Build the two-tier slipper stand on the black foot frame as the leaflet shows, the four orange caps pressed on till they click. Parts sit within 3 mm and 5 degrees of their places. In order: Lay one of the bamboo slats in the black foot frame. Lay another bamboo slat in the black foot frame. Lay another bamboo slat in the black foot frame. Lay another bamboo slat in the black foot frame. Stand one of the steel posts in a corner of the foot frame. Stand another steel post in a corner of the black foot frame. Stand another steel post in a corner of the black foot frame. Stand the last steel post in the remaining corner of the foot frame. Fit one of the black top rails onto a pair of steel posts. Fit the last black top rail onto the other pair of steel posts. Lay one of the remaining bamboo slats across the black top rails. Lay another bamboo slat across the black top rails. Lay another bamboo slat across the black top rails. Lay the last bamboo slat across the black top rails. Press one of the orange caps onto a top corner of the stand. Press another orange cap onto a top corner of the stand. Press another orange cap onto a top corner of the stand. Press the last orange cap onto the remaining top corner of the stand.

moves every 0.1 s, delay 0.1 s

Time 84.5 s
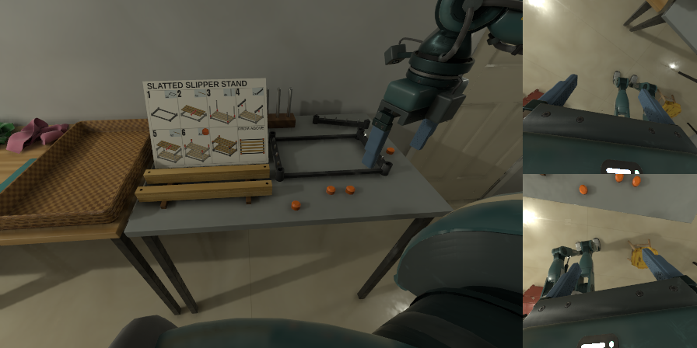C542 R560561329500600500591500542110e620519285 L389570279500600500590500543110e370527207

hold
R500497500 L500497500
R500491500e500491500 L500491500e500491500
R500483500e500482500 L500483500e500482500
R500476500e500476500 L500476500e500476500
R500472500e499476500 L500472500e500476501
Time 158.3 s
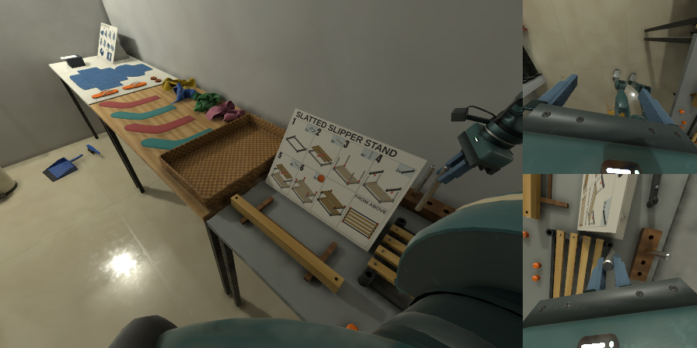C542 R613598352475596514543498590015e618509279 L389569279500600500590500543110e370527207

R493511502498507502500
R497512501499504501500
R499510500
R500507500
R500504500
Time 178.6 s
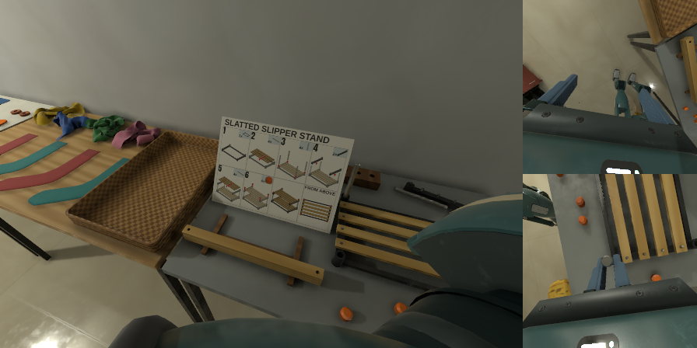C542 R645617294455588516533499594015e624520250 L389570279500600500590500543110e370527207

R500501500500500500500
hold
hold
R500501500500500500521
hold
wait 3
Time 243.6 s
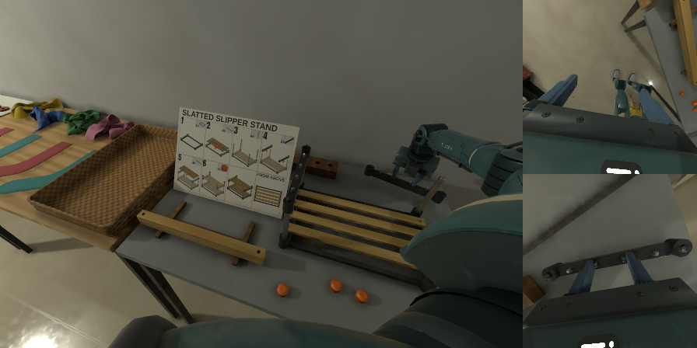C542 R629634390515597517577499436057e605558310 L389569279500600500590500543110e370527207

R517462480497517501500
R517462477497517500500
R517463475497517500500
R516464473497518500500
R515466472497518500500
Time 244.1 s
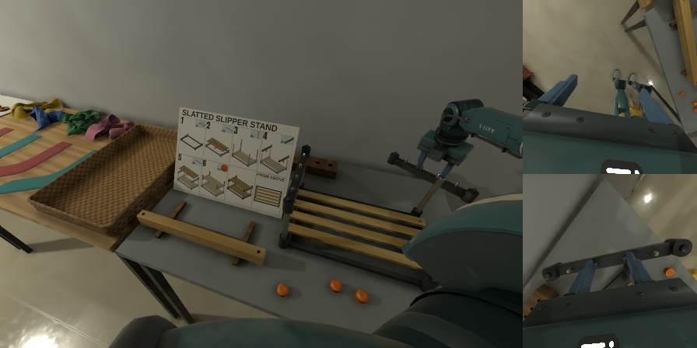C542 R637615378519598507553496415057e614547301 L389569279500600500590500543110e370527207

R512467470498518499500
R508469469498518499500
R504471467499518499500
R499474467499518499500e512482473
R495476466499518499500e510483474
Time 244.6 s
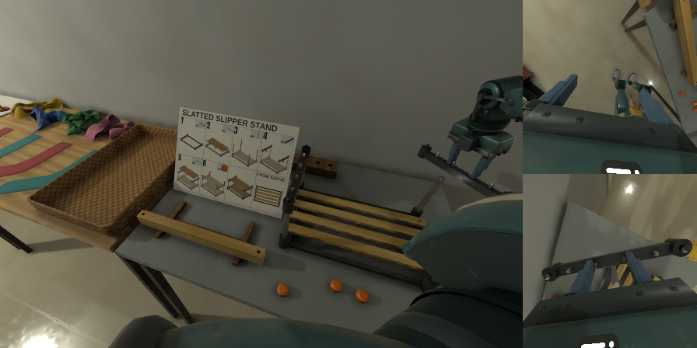C542 R641599362522598498523493403057e621536288 L389569279500600500590500543110e370527207

R489479467500518499500e509485472
R484481467501518498500
R479483467501518498500
R475485468502518499500
R470488469502517499500
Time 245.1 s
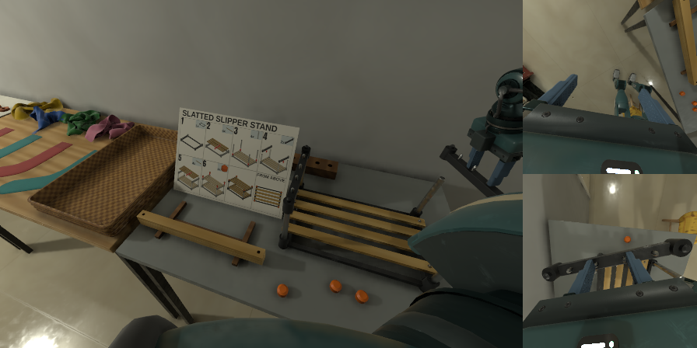C542 R632590345523597493491495401057e625528274 L389570279500600500590500543110e370527207

R467491471503517499500
R468494476502515499500
R472498481502512500500
R482505489501507500500
R491510495501504500500
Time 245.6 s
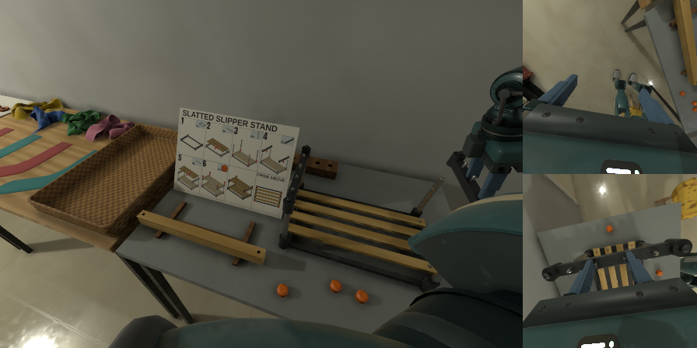C542 R618588334524597492468500405057e625524266 L389570279500600500590500543110e370527207

R497510499
R499508500
hold
hold
hold
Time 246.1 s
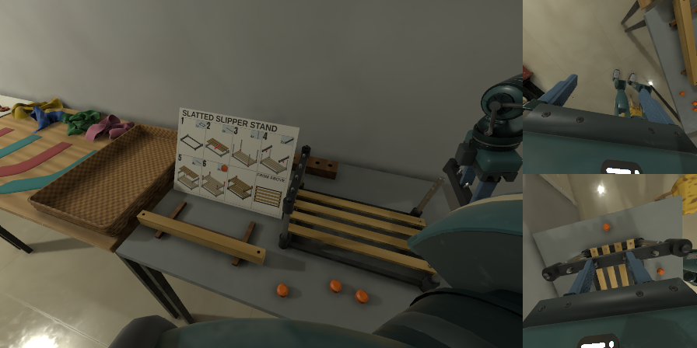C542 R617591333523597492466500406057e625524267 L389570279500600500590500543110e370527207

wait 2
R501509501
R501518502
R501520502
R501516502e500505505
R500513500e500505504
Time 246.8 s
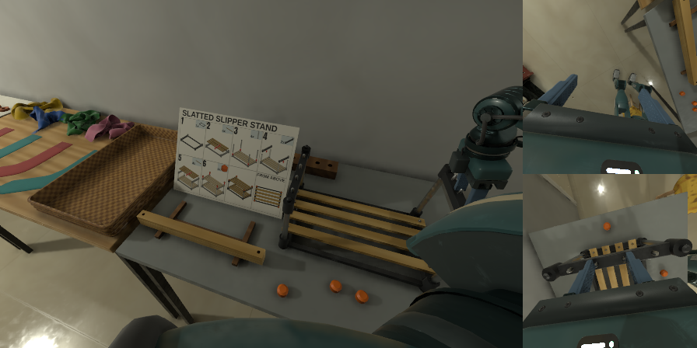C542 R618598334524597492466500406057e625525269 L389570279500600500590500543110e370527207

R500513500e500503503
R500513500e500502503
R500511500
hold
hold
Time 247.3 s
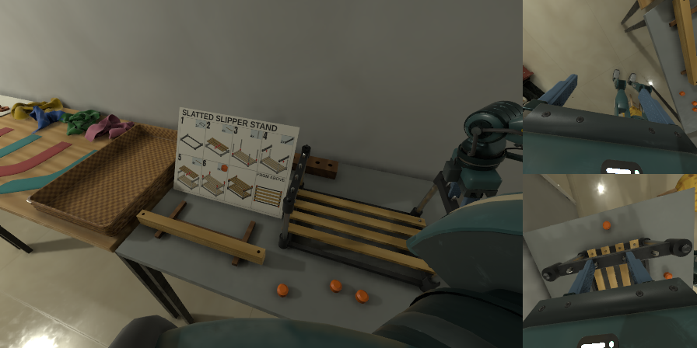C542 R618604334524597492466501406057e625526270 L389569279500600500590500543110e370527207

R500500500
hold
hold
R500500500500500500513
hold
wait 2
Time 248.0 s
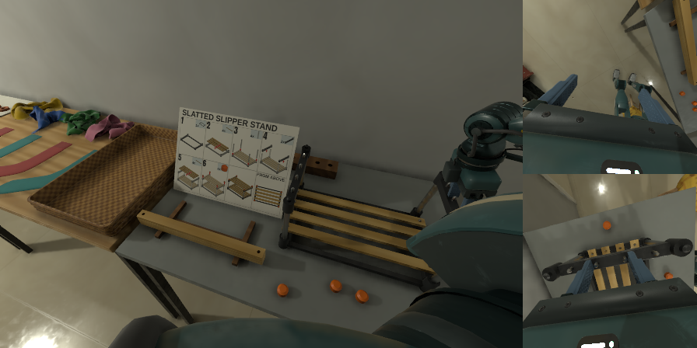C542 R618604334524597492466501406070e625526270 L389569279500600500590500543110e370527207

R500495500
R500487500
R499483500499498500476
R496487500499496501500
R491491501498492501500
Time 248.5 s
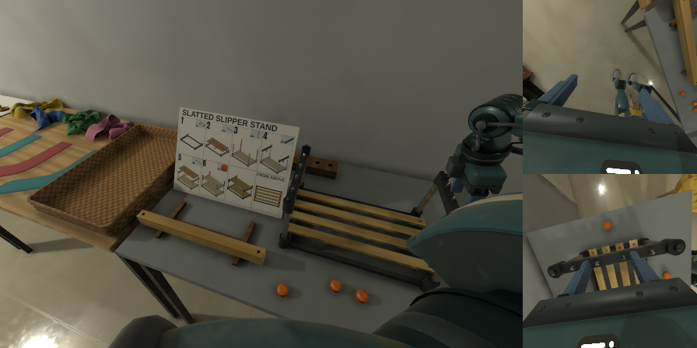C542 R617599334524597492468500405063e625525269 L389569279500600500590500543110e370527207

R485491502498488502500
R478491502497484502500
R474491501496483503500
R471492500496482503500
R470492499497482503500
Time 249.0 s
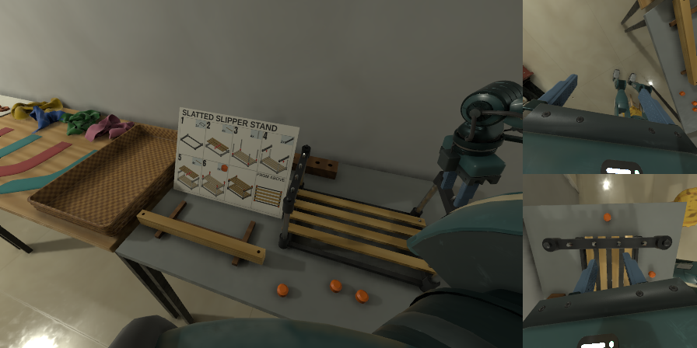C542 R607594335522597493492494400046e625526272 L389569279500600500590500543110e370527207

R469493498497482503500
R467494497496482503500
R466494496496482503500
R466495496497482503500e498511514
R466495495497482503500
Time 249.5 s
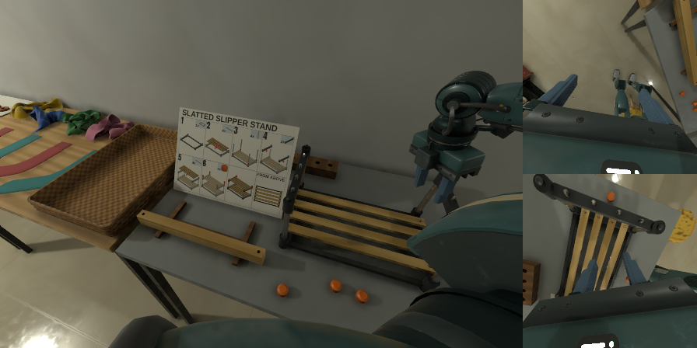C542 R589590334519598494528489405046e624530277 L389569279500600500590500543110e370527207

R465496495497482503500
R464497494497482503500
R464498494497482503500
R464499493497482503500
R464499493498482502500
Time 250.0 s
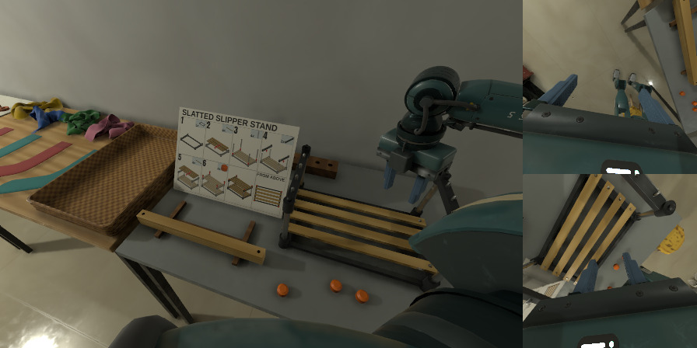C542 R572588331516599495556486418046e622536288 L389569279500600500590500543110e370527207

R464500493498482502500
R464501493498482502500
R464502493497482503500
R465503494497482503500
R466504494498482502500
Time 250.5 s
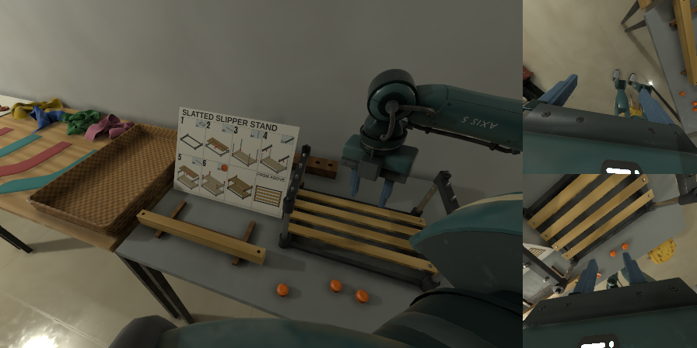C542 R553589328514599495579486441046e614545303 L389569279500600500590500543110e370527207

R467504494498483502500e479512526
R472504495498485502500e481509521
R479503496499488502500
R487502497499493501500
hold
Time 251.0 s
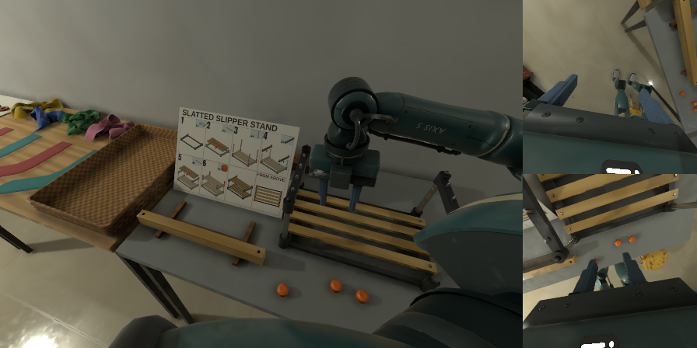C542 R539591325512599496593487464046e605550313 L389570279500600500590500543110e370527207

hold
R500500500
hold
R496501500500497500500
R489502499500493501500
R480504497499489501500
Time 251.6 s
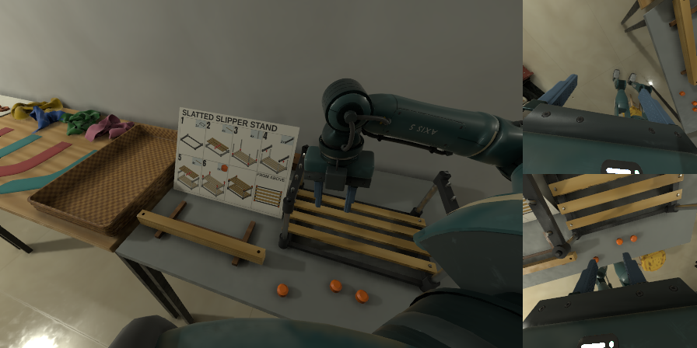C542 R537591325512599496594487468046e602551314 L389569279500600500590500543110e370527207

R473506496498485502500e479507517
R469508496498482502500e475504519
R468509497499481502500e474500519
R468509497499481502500e473499518
R469509498498481503500
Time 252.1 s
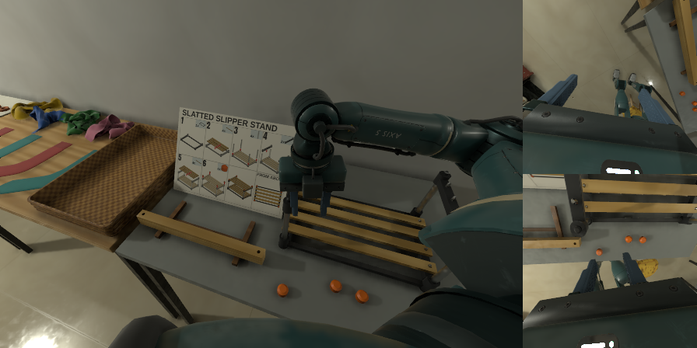C542 R522595323510599497599490496046e590553324 L389569279500600500590500543110e370527207

R470510499498481503500
R472512500499481502500
R473512501499480502500
R473512501499480502500
R474513502499481503500
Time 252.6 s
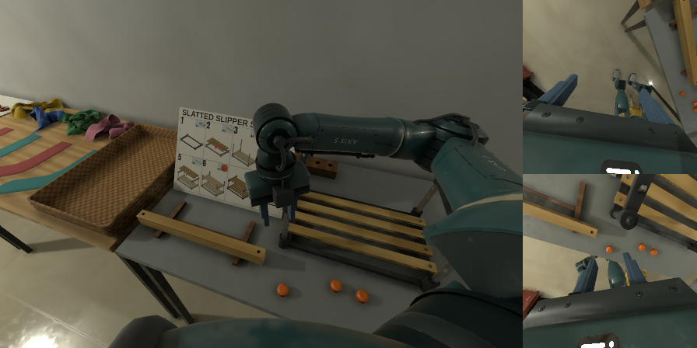C542 R507600323508600497595493531046e576557329 L389569279500600500590500543110e370527207

R475513503500481503500
R476514504500481502500
R477514505499481502500
R478514506499481502500
R479515507500480503500
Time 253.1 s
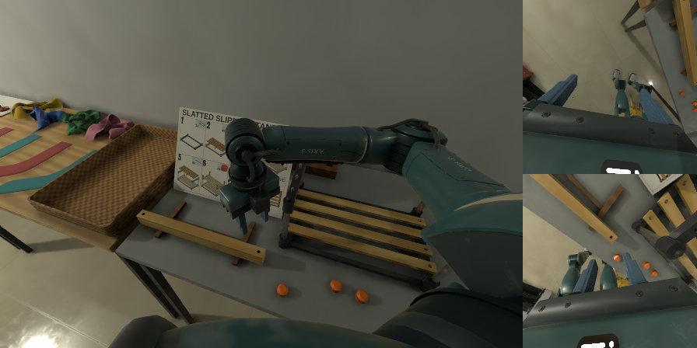C542 R495608325505600498579497562046e566561332 L389569279500600500590500543110e370527207

R480515508500480503500
R481516509500481502500
R482516510501481502500
R483517510501481502500
R486516511500482502500
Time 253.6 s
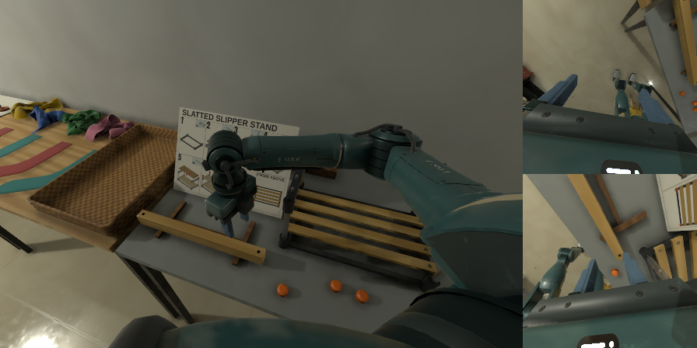C542 R485616330502600499553499585046e558564332 L389569279500600500590500543110e370527207

R488515510500484502500
R492514508501489502500
R495514505501494501500
R498513502500497501500
R499510500
